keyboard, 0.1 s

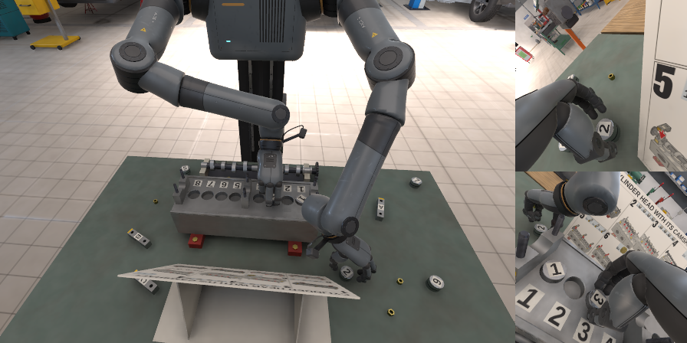R 38 569 492, -1 100 -2, -9 -2 -100, 32, tips 17 22 123, 26 70 125, 6 70 125, -14 43 56. L 232 676 313, 1 100 0, -93 0 36, 49, tips 17 -14 123, 27 -80 125, 6 -80 125, -13 -40 66. Base. Camera 704, -1 69 72, 100 2 0

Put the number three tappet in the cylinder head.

R> z7 thumb 0 -4 0 index 1 3 0 middle 0 4 0 ring 0 0 2 L> f2 x5 index 0 1 0 middle 0 1 0
